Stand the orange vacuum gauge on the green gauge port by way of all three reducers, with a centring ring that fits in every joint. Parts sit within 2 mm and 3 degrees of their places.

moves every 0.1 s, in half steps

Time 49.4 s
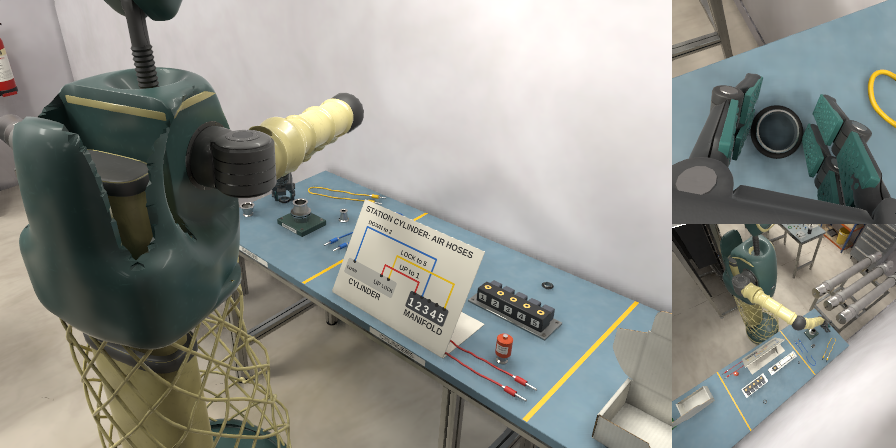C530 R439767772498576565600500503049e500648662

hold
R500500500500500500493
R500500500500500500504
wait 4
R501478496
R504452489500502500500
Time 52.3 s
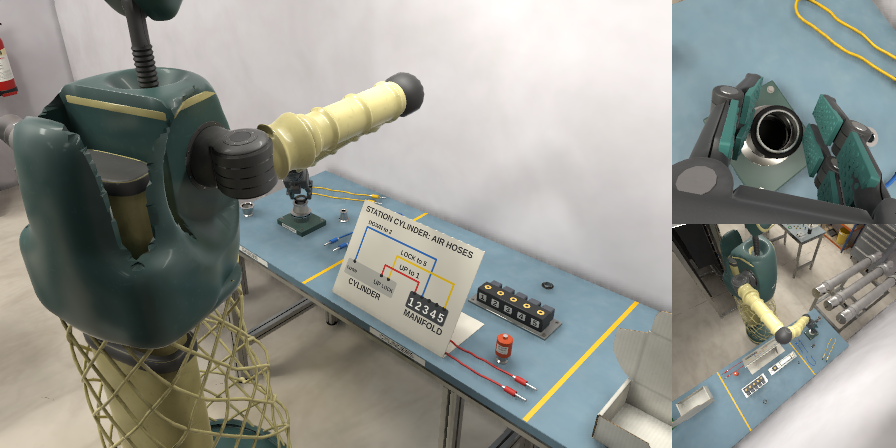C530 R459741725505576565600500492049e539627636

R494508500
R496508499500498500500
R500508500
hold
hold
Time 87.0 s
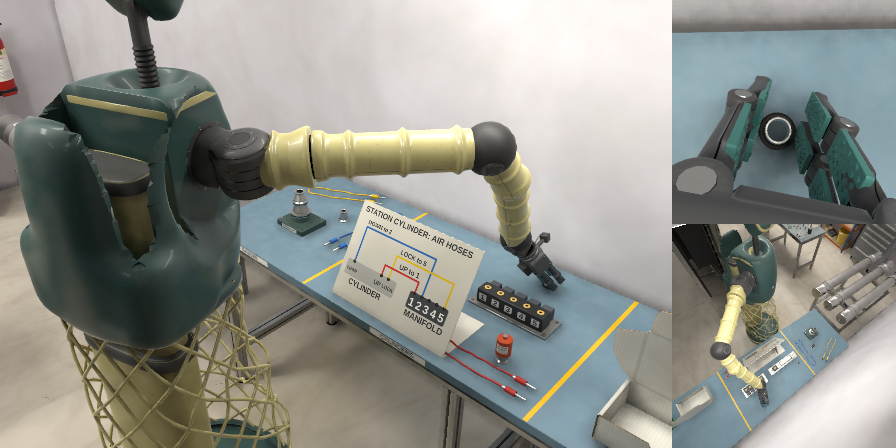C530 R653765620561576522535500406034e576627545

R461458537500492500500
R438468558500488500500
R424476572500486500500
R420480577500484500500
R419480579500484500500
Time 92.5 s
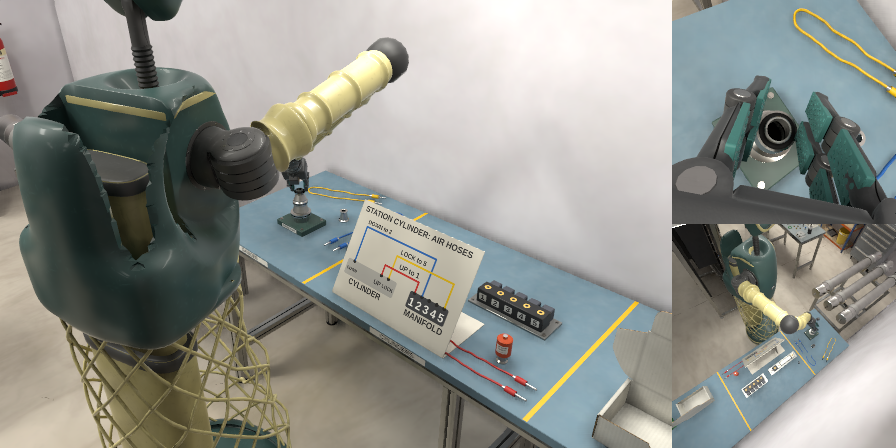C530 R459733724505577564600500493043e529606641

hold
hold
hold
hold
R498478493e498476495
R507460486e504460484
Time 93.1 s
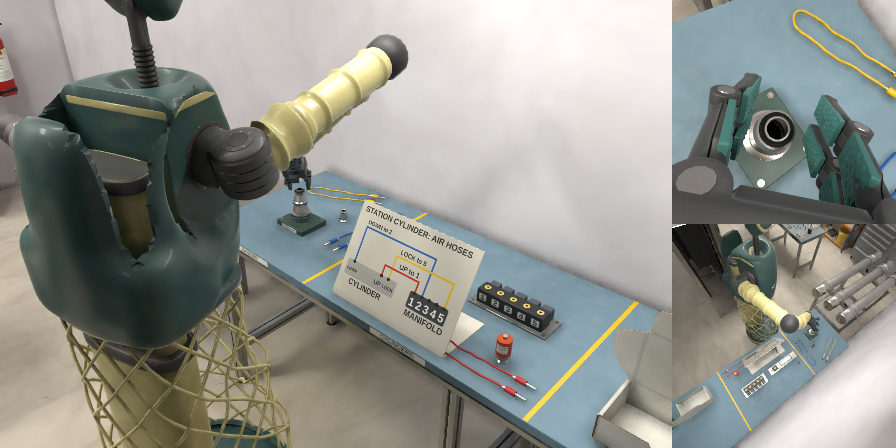C530 R459730724505577564600500493052e529603641

R543476493500506500500e521474473
R581508505500512500505
R604530513497514501500
R606536514497514501500
R598544513500514500497
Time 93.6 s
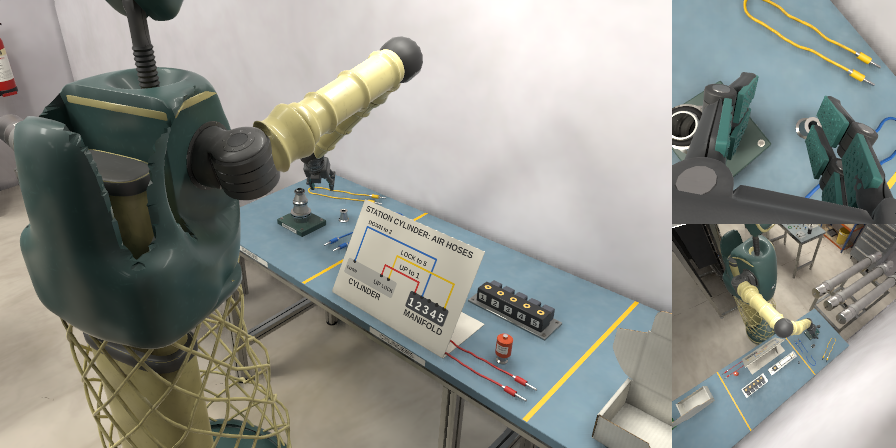C530 R482734726511578562598500482056e537603633

R588556511500514500500
R576570509498512499500
R561576508498510499500e513558500
R535566502500506500500e504550506
R513548500500504500500e502542505
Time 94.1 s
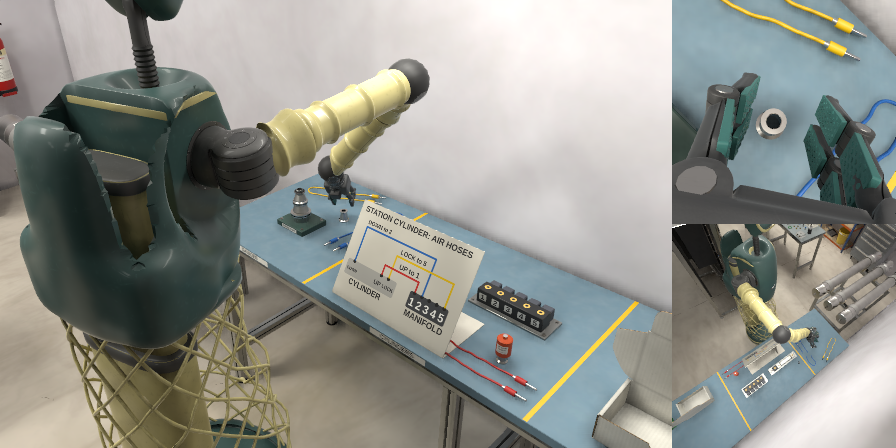C530 R498752728516578560596500473054e542617631

R501524498e501522503
Re499508502
hold
hold
R497516507500500500493
R495532513500500500488
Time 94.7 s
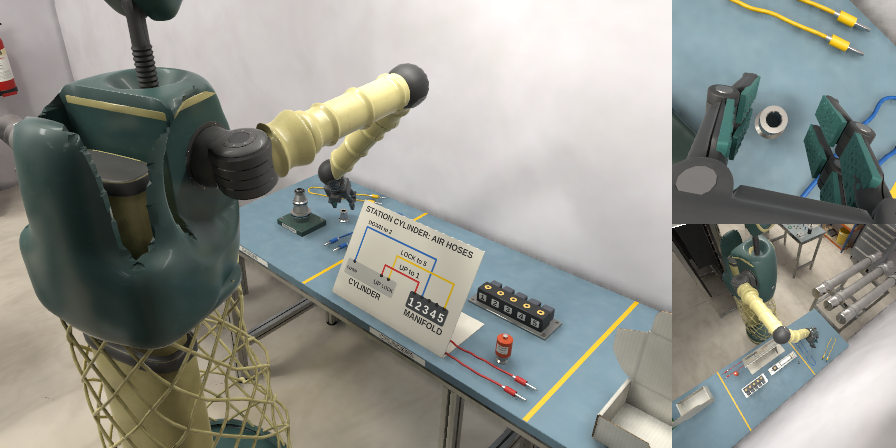C530 R498755728517578560596500473052e542621632

R496532511
R499520508500500500493
R499514502
R498512499
hold
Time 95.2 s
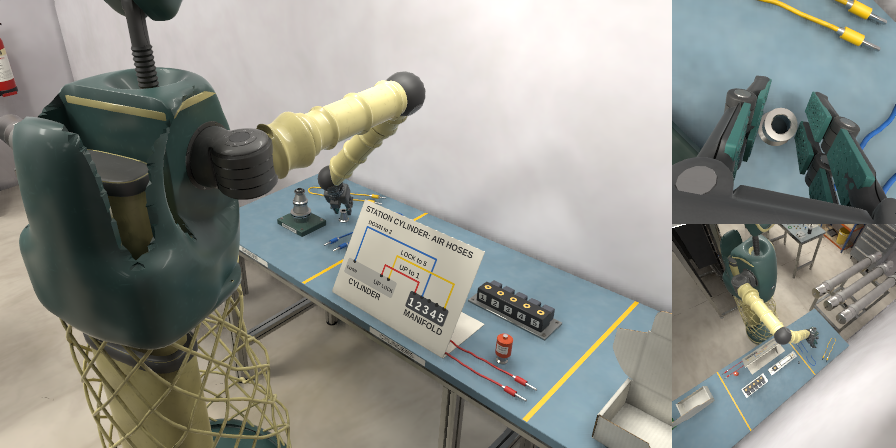C530 R497761730517578560596500473035e540627634

R500502500
R500500500503500499483
hold
R498500499500500500500
hold
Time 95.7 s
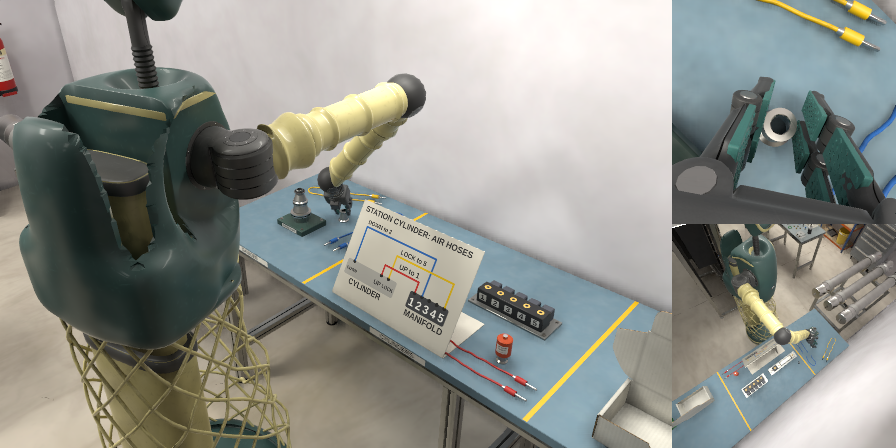C530 R497761730517578560596500473029e540627634

hold
R500500500
hold
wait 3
R502502501
hold
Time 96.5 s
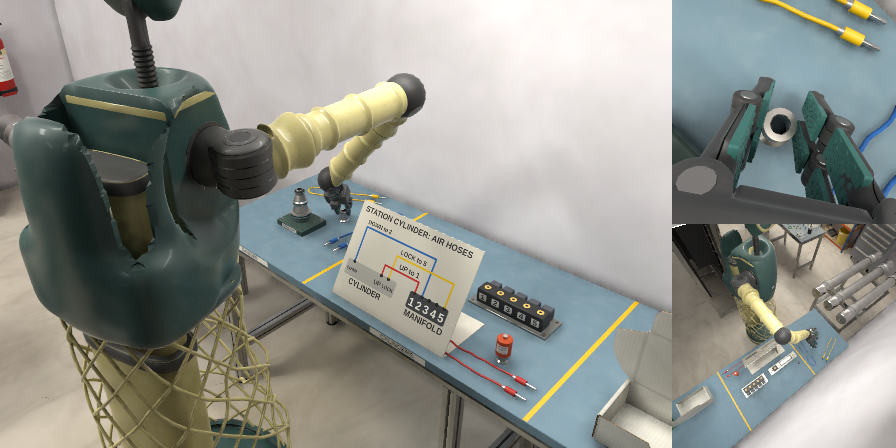C530 R498761730517578560596500473029e540627634

hold
hold
R498480499
R496454499500498500500e499458497
R486424497500496500500e498428493
R473408492500494500500
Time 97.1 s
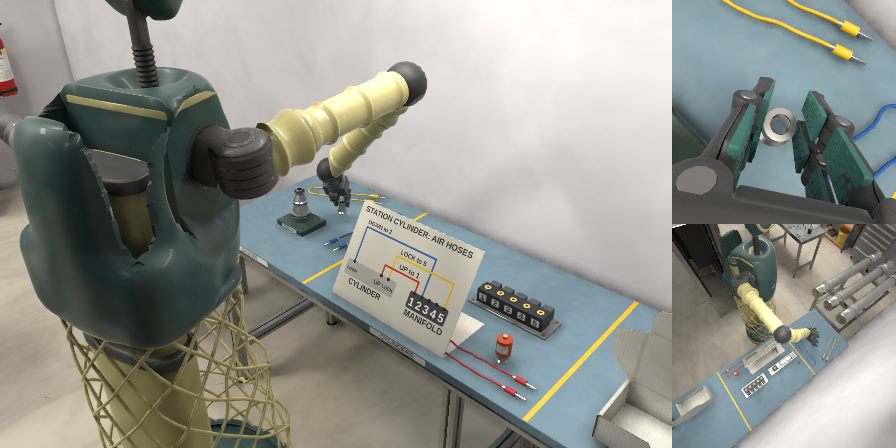C530 R496750729516578561597500475029e541619633

R467402490500492500500
R465400491498492499500
R459402489498492499500
R452406486500492500500e481414489
R437418481500490500500
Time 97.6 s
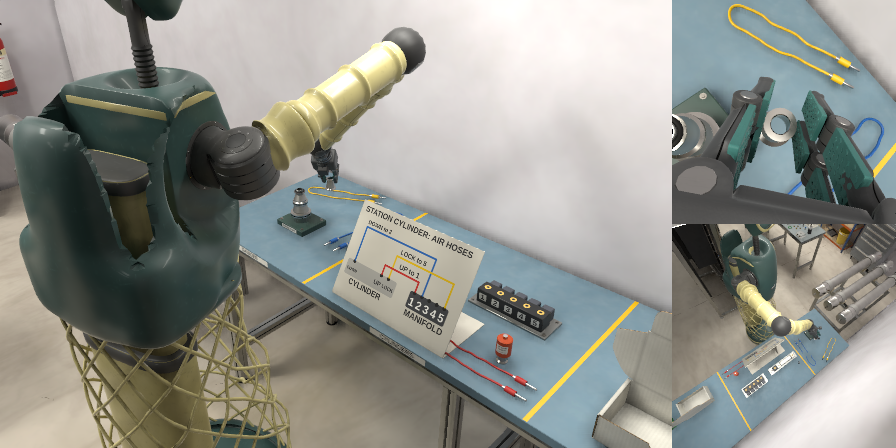C530 R485724726511577562598500482029e538597629

R423436478500490500500
R410464473500490500500
R402488472500490500500
R402502470500492500500
R411506475500492500500
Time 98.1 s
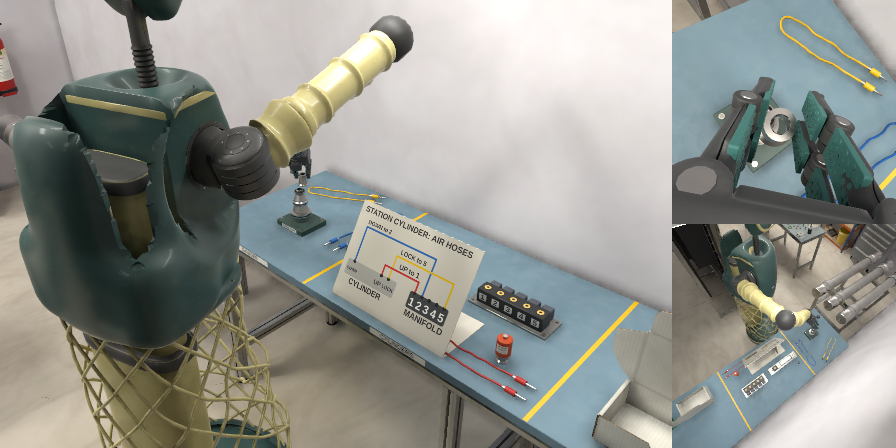C530 R460718718506578563600500491029e531590634

R441516487e474514531
R470524500
R490518505
hold
hold
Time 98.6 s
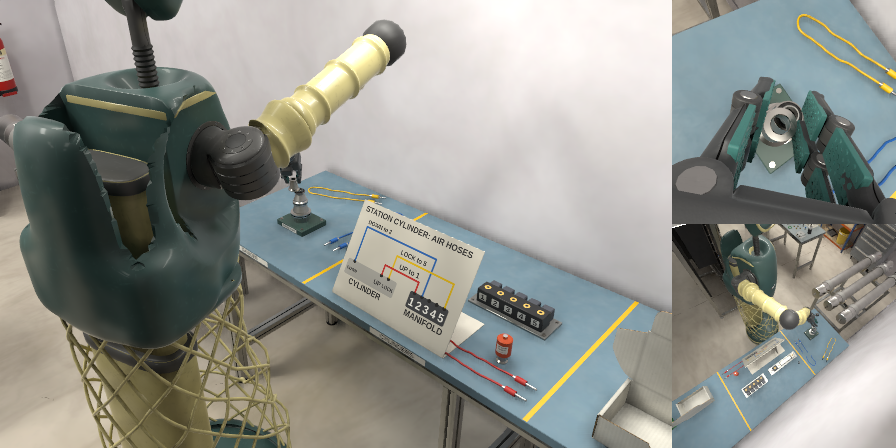C530 R454722718505578563600500492029e527594639

hold
hold
R510504512
R519510524
R520510527
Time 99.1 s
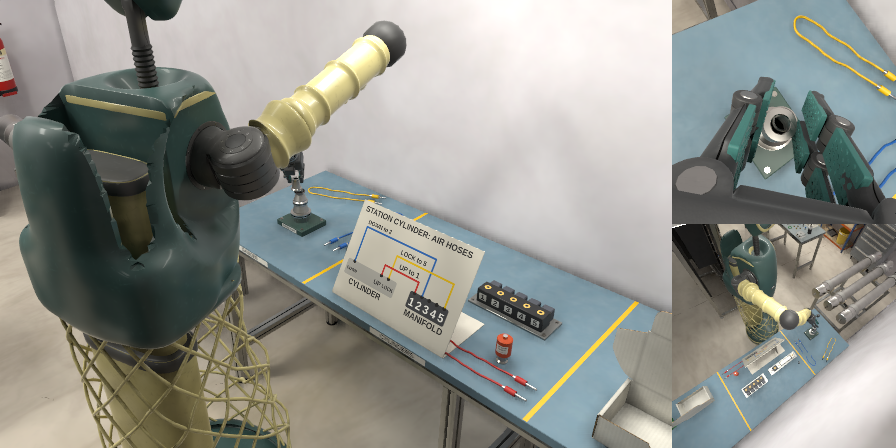C530 R457723721505578563600500492029e527595639

R516510521498498499500
R510508512
R502508505500500500500
R501508503
R502508501
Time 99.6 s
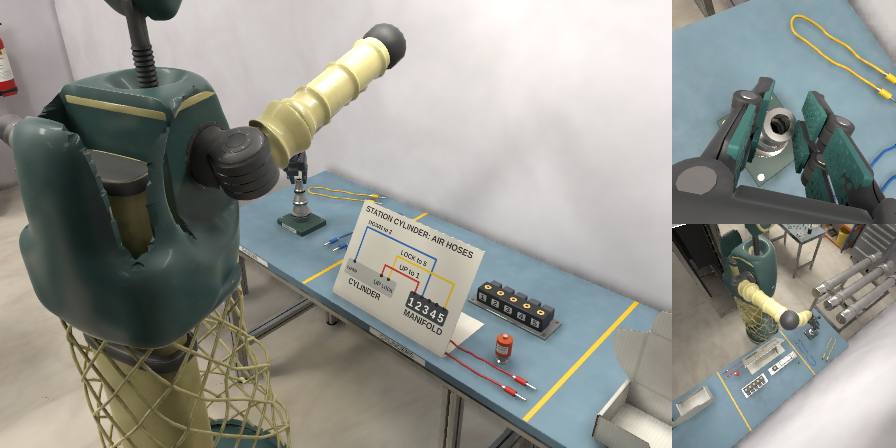C530 R459725724505578562600499493029e527596640

hold
R498502499
R498500499
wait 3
R498500499
hold
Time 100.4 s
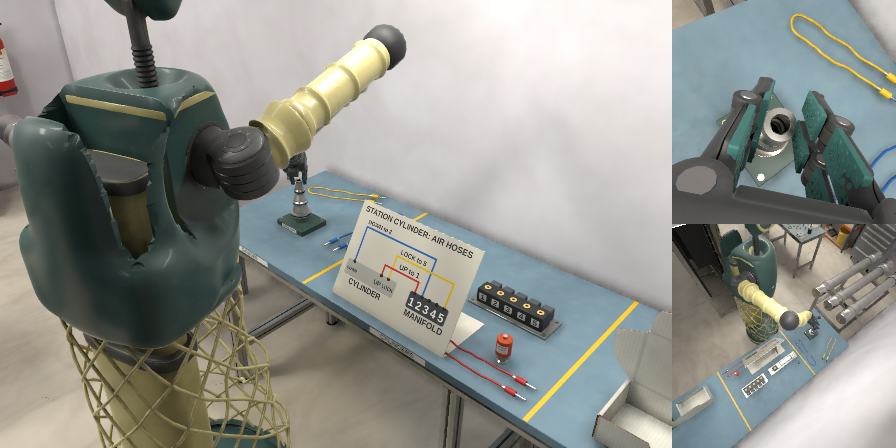C530 R459726723505578562600499493029e527597640

R497500501500500500517
hold
hold
hold
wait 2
R500480494
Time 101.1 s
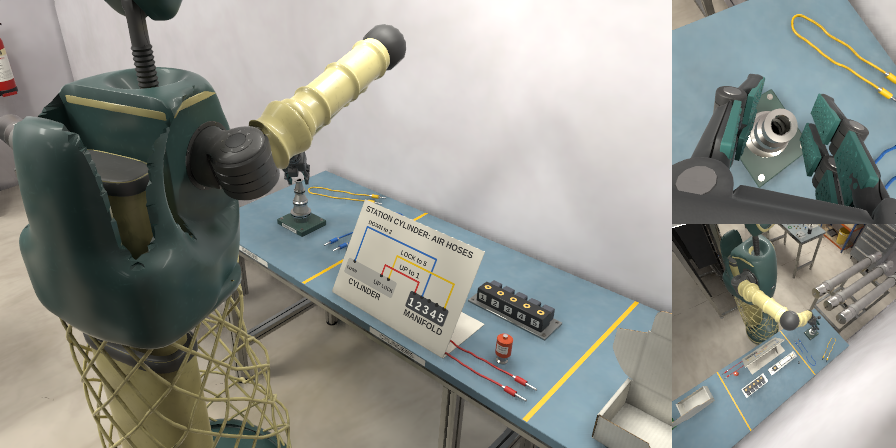C530 R458726724505578562600499493046e527597640

R507462486
R539472476499506502500
R572498467497512501500e539488459
R592520466497516501500e543504458
R595532469497516501500e548518458
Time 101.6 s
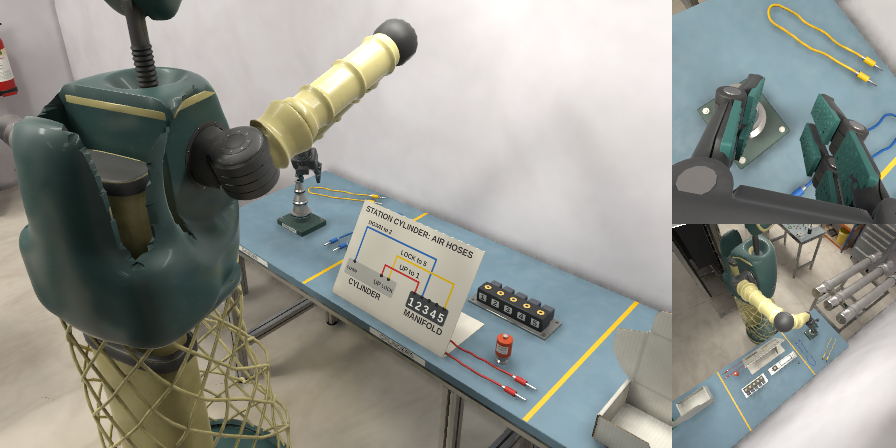C530 R472722717509579561599500485046e535593631

R592538470497516501500
R592536470497516501500
R593536468498516499500
R594536471498516499500
R594538471496516500500
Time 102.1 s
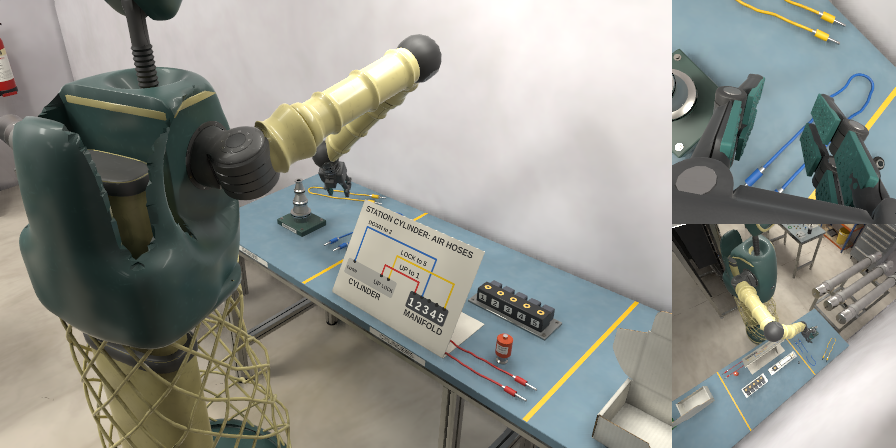C530 R497733709517580558596501471046e548600619

R592536470496516500500e532518461
R592534470498516499500e532518459
R593536468498516499500e529520462
R594536471497516501500
R592538470497516501500
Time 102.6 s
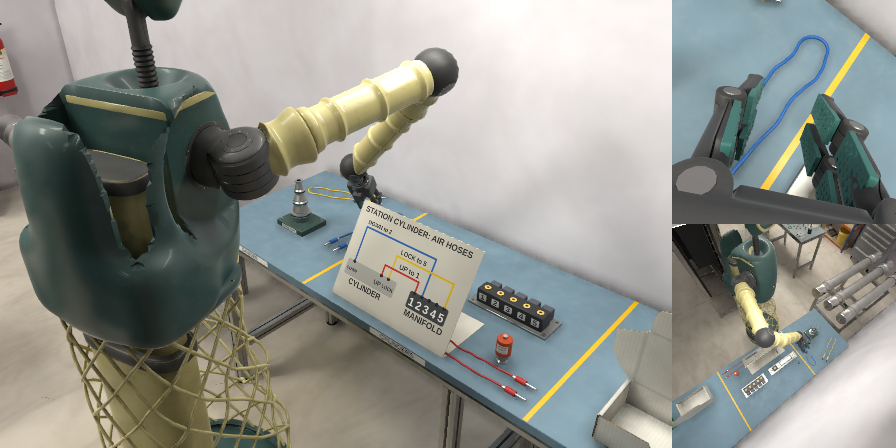C530 R523743701524582552590501457046e557606608

R592536470498516499500
R590536470498516499500
R587538473497516501500
R576540475497514501500
R547540483498508499500
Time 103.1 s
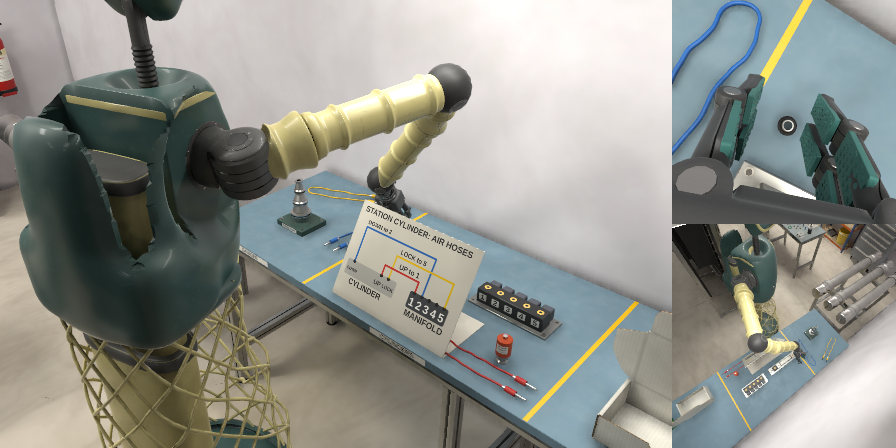C530 R547753694531583547583500445046e563613598

R520534492e503526503
R505520498501502498500e500516506
hold
hold
hold
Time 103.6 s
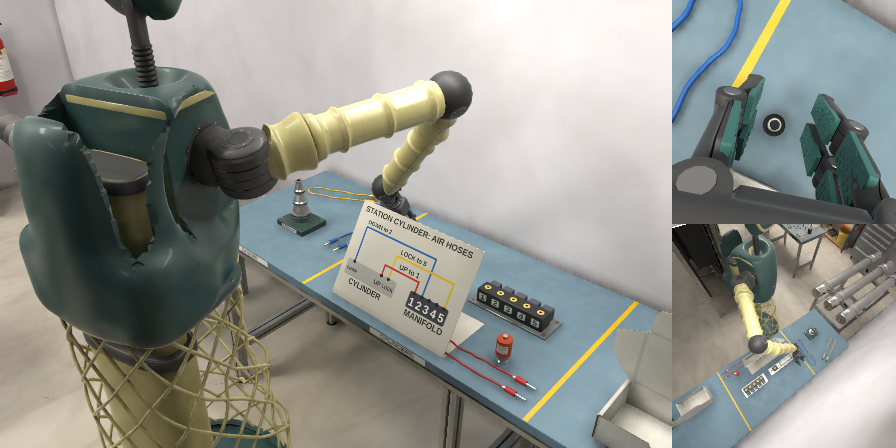C530 R550758693532583546582500443046e563616599

hold
hold
R497498501
hold
R497498501
hold
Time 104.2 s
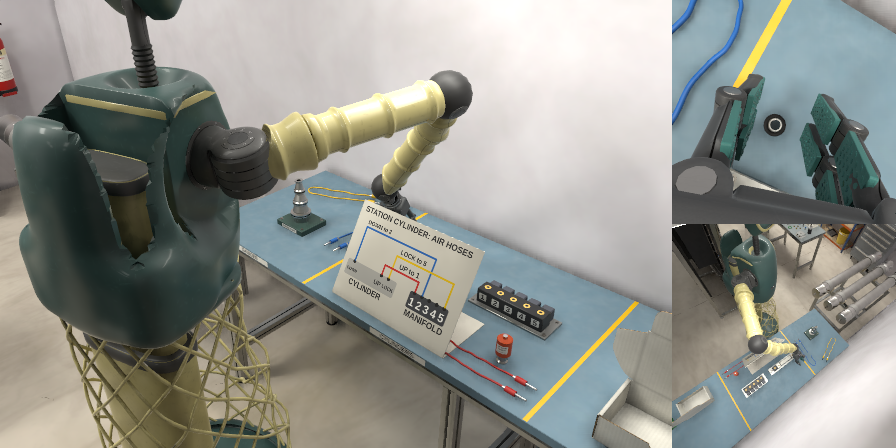C530 R549758693532583546582500443046e563616599

hold
hold
R501516503500500500503
R504532506499500502495
R504534506
R502524505500500500489
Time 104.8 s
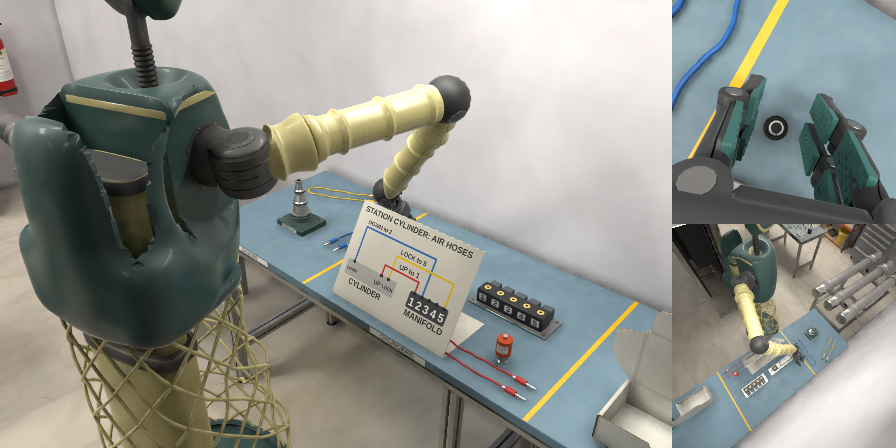C530 R550763694531583546582500443041e563620601

R499516502
R499512502500500500494
R499510502
R499510502
hold
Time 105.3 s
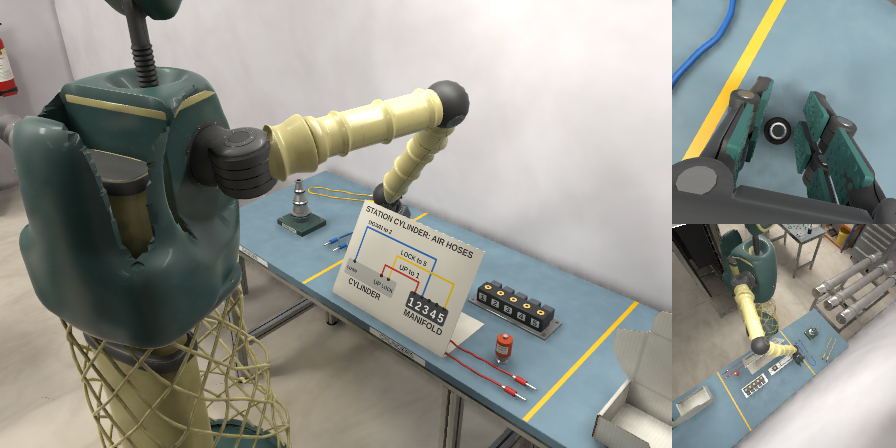C530 R550767695531583546582500443031e563623602

hold
R498498499501500498489
hold
R500500500500500500500
R500500500
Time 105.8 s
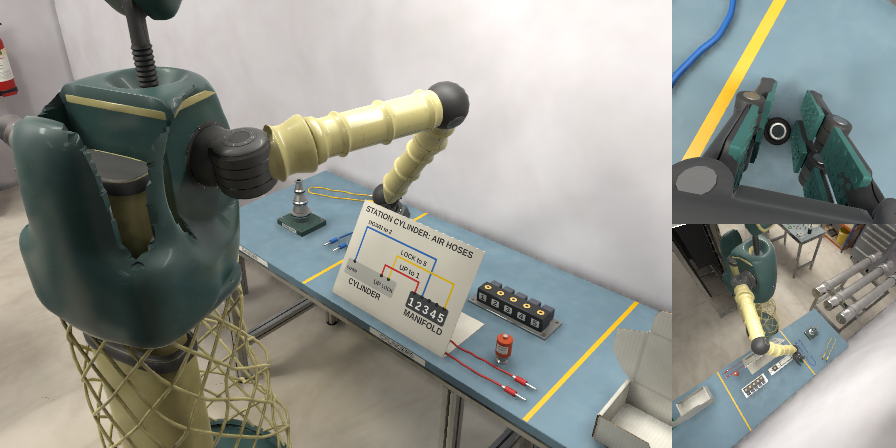C530 R550767695532583546582500443025e563624602

R500500500500500500493
hold
R498500499500500500504
hold
hold
R500500500
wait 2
R493478502
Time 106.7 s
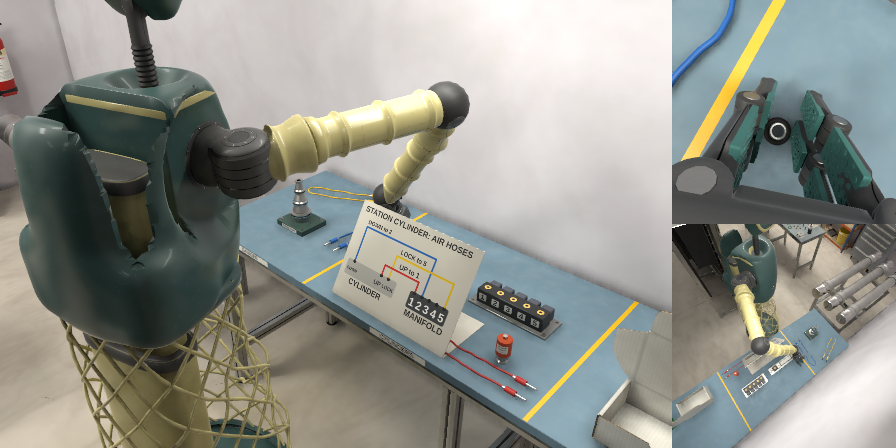C530 R550767695532583546582500443025e563624602

R483456504500498500500
R455444513500492500500
R428444522500488500500e479452528
R411448527498486499500e473454539
R407452527498486499500e473462537
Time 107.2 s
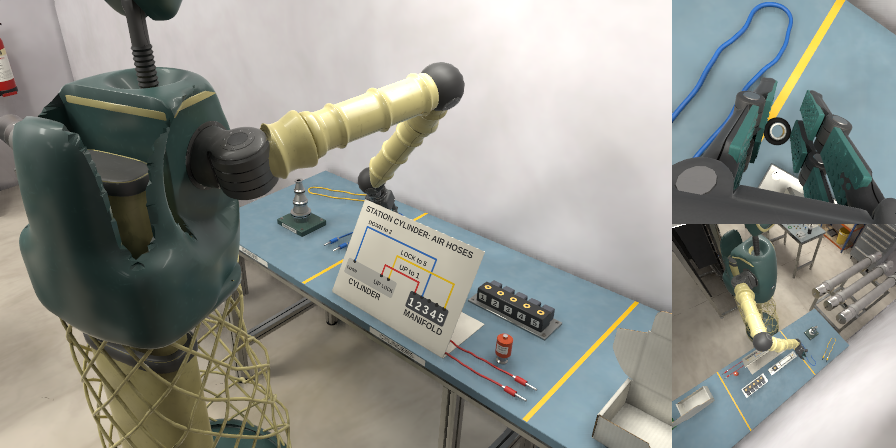C530 R534753699527583548587500451025e559613606

R405454527500486500500e471464538
R405454527500484500500e468464539
R405452527499484502500e466462539
R404452528499484502500
R403452530500484500500
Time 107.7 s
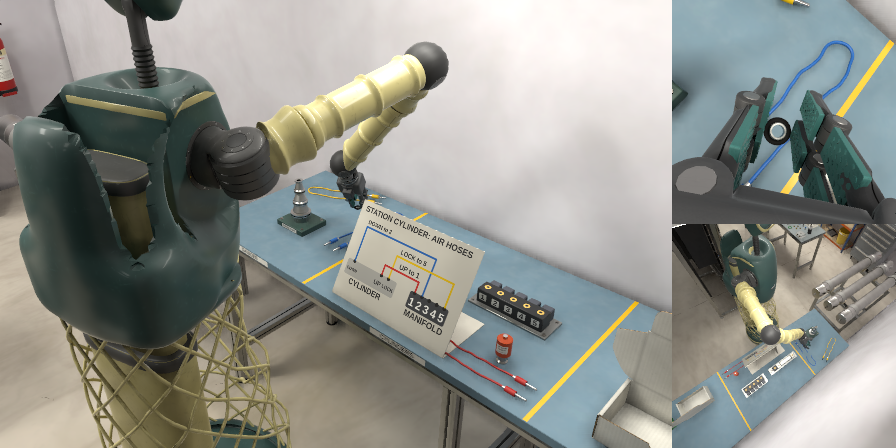C530 R508740706520583552593500464025e551603616

R405454527500484500500
R405454527500484500500
R405454527500484500500
R405454527500484500500
R404452528499484502500e444456541
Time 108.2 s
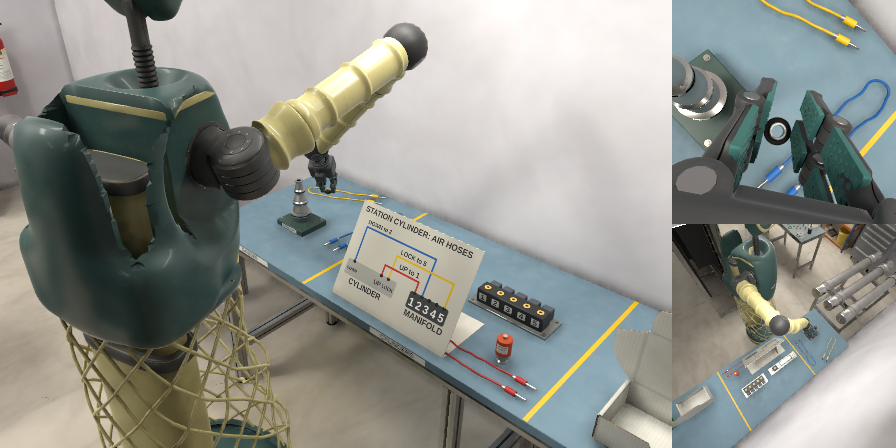C530 R482728713512583554598500478025e539594627

R407454527497486501500
R407454527500486500500
R409458528500484500500
R417464527500486500500
R442486523500490500500
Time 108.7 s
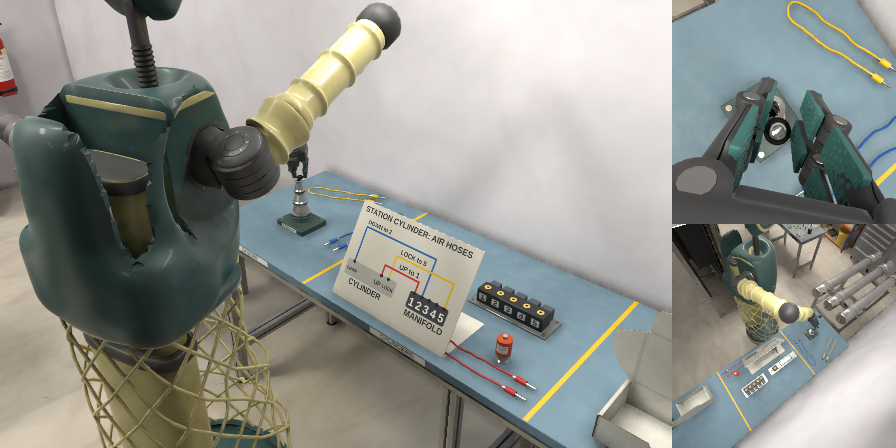C530 R459717720506584555600499491025e523583637

R468506516500494500500
R488510508
R499504504
hold
hold
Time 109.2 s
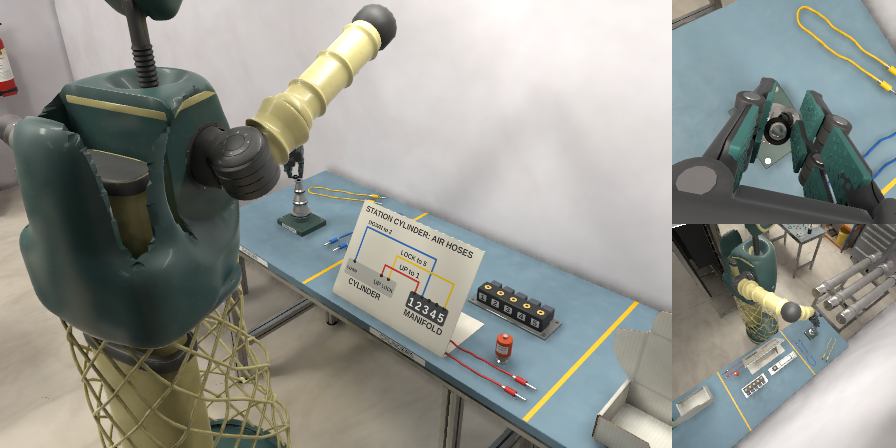C530 R456718722504584555600500493025e521584640

R507506511
R516512521499500502500
R515512518
R507508509
R501508503
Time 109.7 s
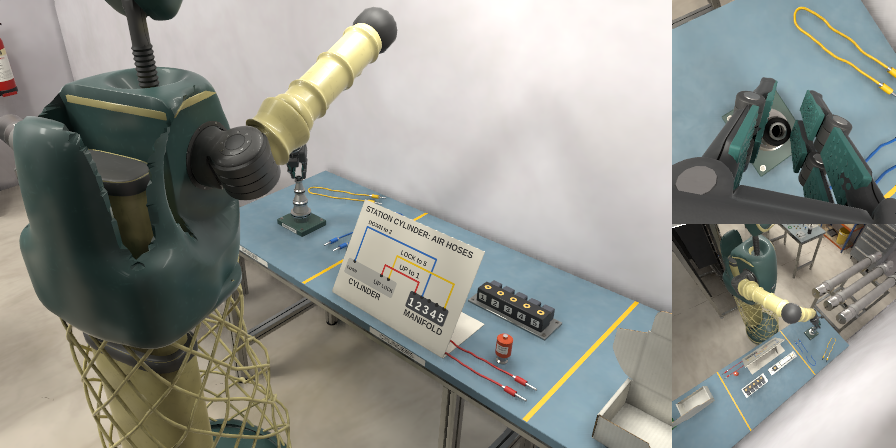C530 R459721725504584554600500493025e521586640

R498508499
R500506500
hold
hold
R498500499
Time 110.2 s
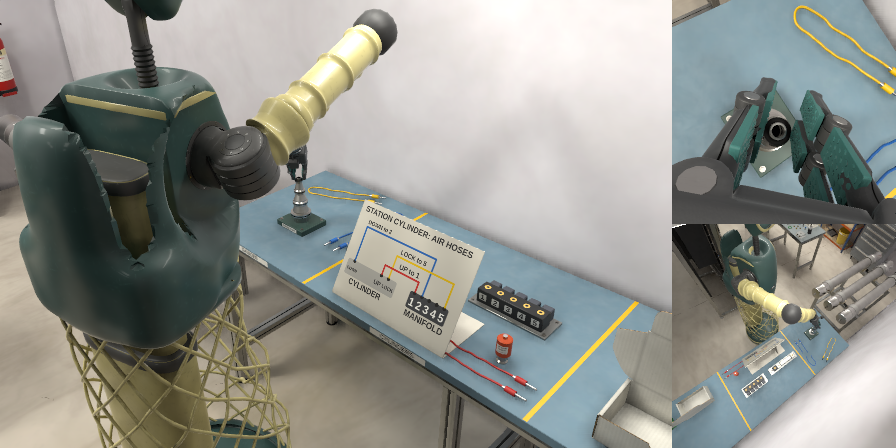C530 R459722725504584555600500493025e521588641

hold
hold
R500500500498500499517
hold
hold
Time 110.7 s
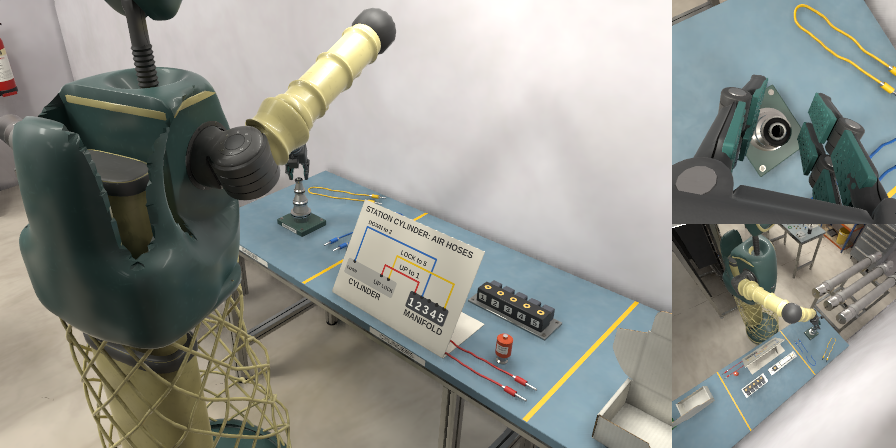C530 R459722725504584554600500493041e521587641

hold
hold
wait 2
R502476494e497476490
R509452493500502500504e495452479
R535436502502506501500e502442467
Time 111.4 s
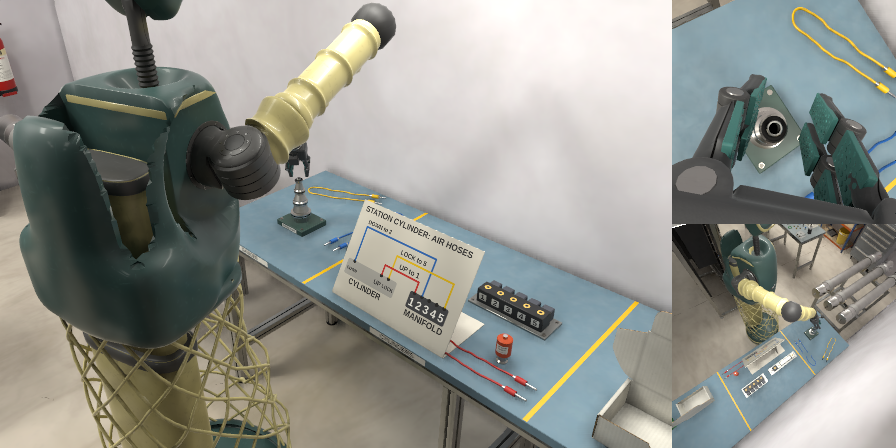C530 R460717725504584554600500492046e520582639

R561432514500510500500e506442460
R581432524500514500500e505442457
R587438524501516498500e505448459
R592446506501516498500e515456454
R592452483501516498504
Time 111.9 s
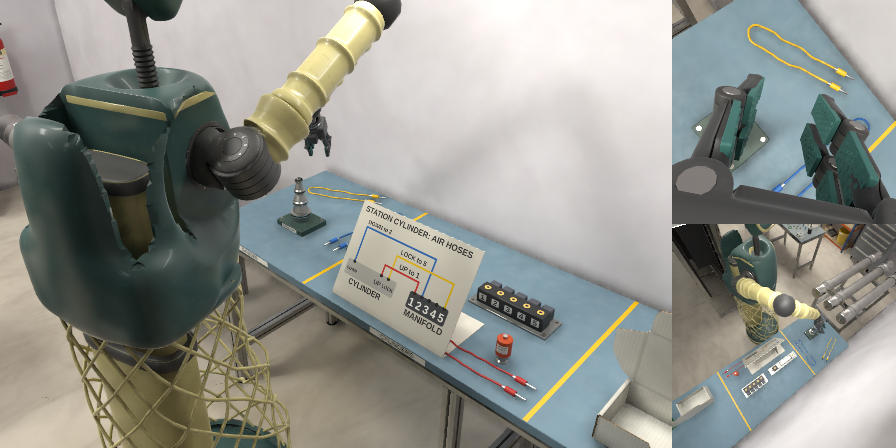C530 R480701729511584554598500480046e523568627

R592462459501518498500
R588474441500518500500
R582484428500516500500
R574490421501516498500
R569496417501516498500
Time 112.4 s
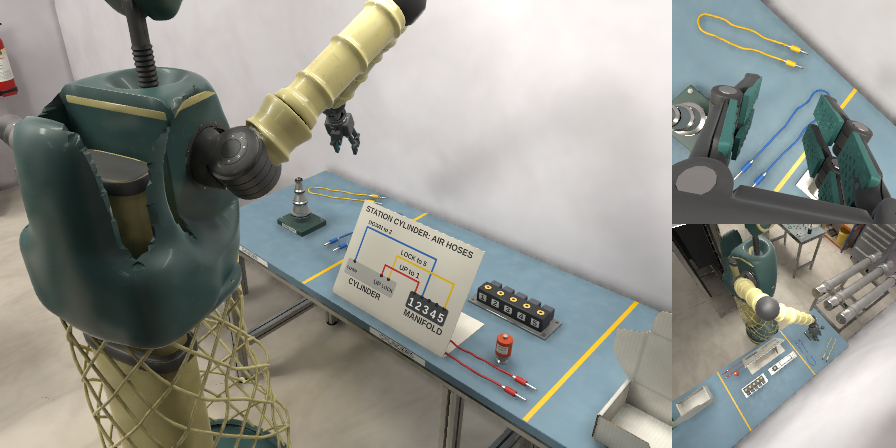C530 R504694713520583552594500465050e536563608

R568498414500516500500
R567500412498514499500
R565500411499514497504e537496418
R565500411501514498500e535500417
R564500413501514498500e535504411
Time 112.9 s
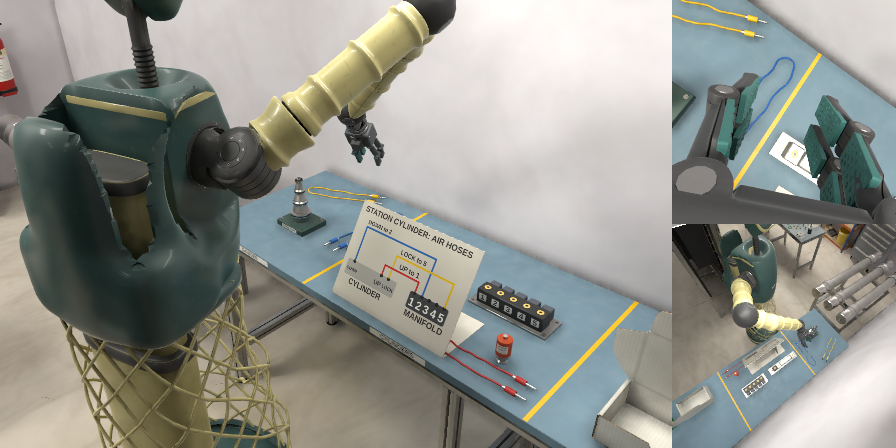C530 R522694689527583550588500453054e549563584

R565500411498516499500e534506408
R565502411498516499500e531508405
R566500414501514498500e528510402
R564500413501514498500e522512400
R565498411498516499500e517512396
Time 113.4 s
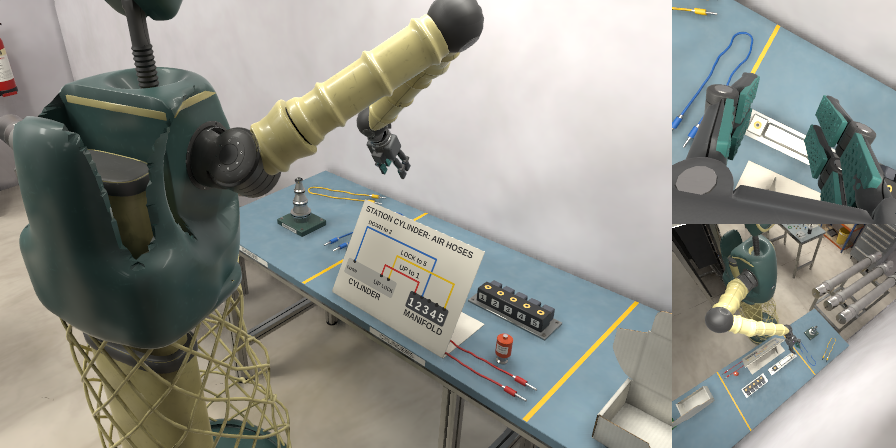C530 R540694665533582547581500442054e557566557

R565500411498516499504e514516394
R565500411499514497500e509516395
R565500411499514497500
R567498412498516499500
R567498412498516499500
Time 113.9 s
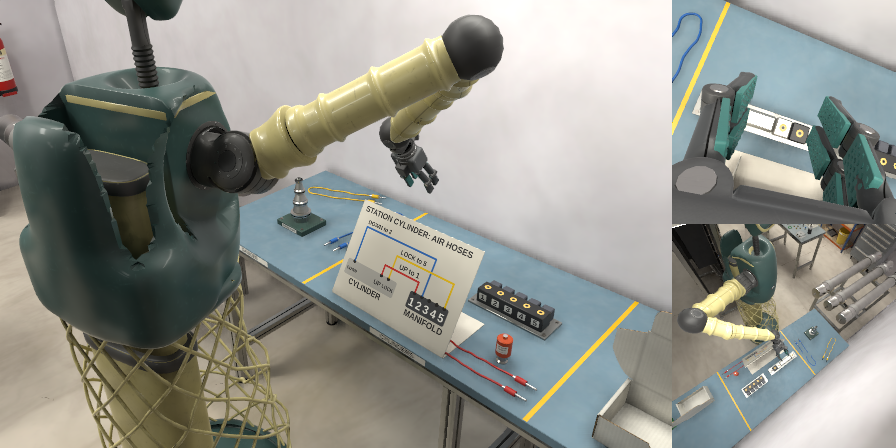C530 R558694641539582541573500432058e559571527

R566498414499516497500
R564500413499516497500e470474438
R567500412499514497500e450426479
R567496412499514497504e437392521
R566494409499516497500e433390543
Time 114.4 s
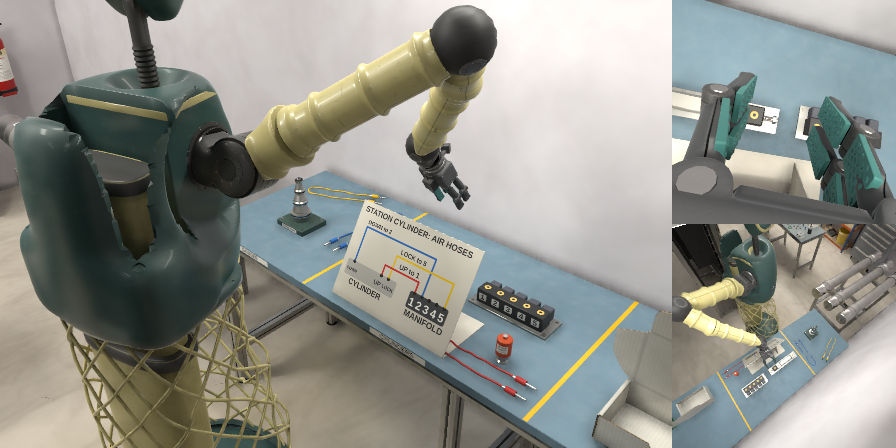C530 R576694618544582537564500423061e550560514

R566494409499516497500e440408546
R566496409498516499500e453432540
R568498410498516499500e463450531
R568502410498516499500e473464526
R563504410500516500500e482476519
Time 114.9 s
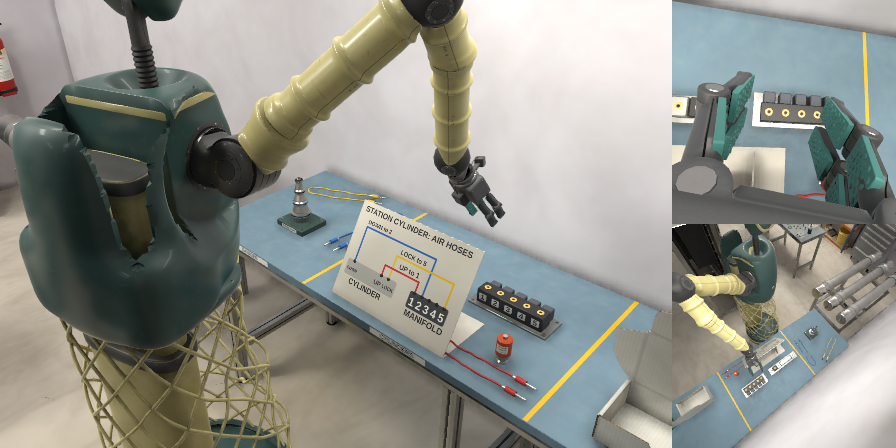C530 R594694593550581530552500415062e538544521

R557508410499516497500e493488508
R549518407499516497504e502502501
R541532406501518498500e512514492
R530546407500518500500e521526484
R515560414498518499497e530540477
